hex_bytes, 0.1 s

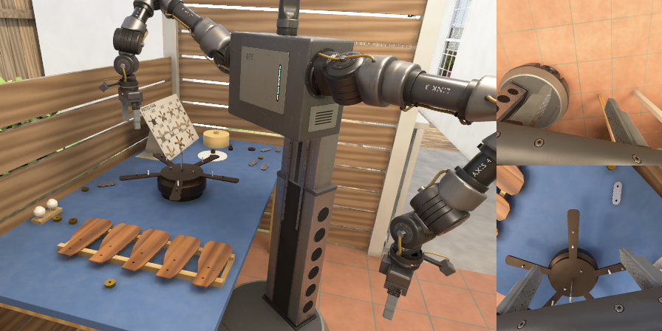R -419 363 1226, 0 100 0, -60 0 80, 110. L 380 593 613, 1 100 0, -55 1 -83, 76. Base. Camera 1436, 2 39 92, 100 -6 0

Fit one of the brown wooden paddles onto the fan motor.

8008008008008008000008057F68008008008004F2806800800
